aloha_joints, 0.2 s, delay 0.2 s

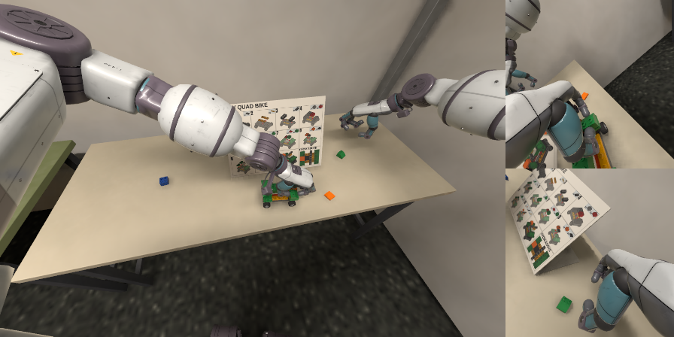R joints 121 54 -108 74 120 -45 -43, 860 -369 125, 0 -1 -100, 65 76 -1, 26, tips 24 26 133, 25 90 135, 9 54 92. L joints 126 27 -122 118 58 -25 28, 555 -106 61, 7 -2 -100, -17 98 -3, 14, tips 24 -34 133, 26 -80 135, 9 -56 78. Torso joints 418. Base. Head 6 51. Camera 218 8 605, 63 7 -77, 11 -99 0
[2.201, 0.472, -2.136, 2.062, 1.011, -0.442, 0.495, 0.11, 0.024, -0.034, 0.133, 0.026, -0.080, 0.135, 0.009, -0.056, 0.078, 2.109, 0.940, -1.880, 1.298, 2.097, -0.780, -0.751, 0.22, 0.024, 0.026, 0.133, 0.025, 0.090, 0.135, 0.009, 0.054, 0.092, 0.418, 0.000, 0.000, 0.000, 0.109, 0.885]

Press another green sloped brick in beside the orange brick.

[2.229, 0.449, -2.183, 2.013, 1.241, -0.348, 0.347, 0.00, 0.025, -0.047, 0.129, 0.029, -0.066, 0.128, 0.009, -0.056, 0.079, 2.105, 0.937, -1.879, 1.294, 2.099, -0.779, -0.754, 0.22, 0.025, 0.026, 0.134, 0.025, 0.090, 0.135, 0.009, 0.054, 0.093, 0.420, 0.000, 0.000, 0.000, 0.109, 0.885]
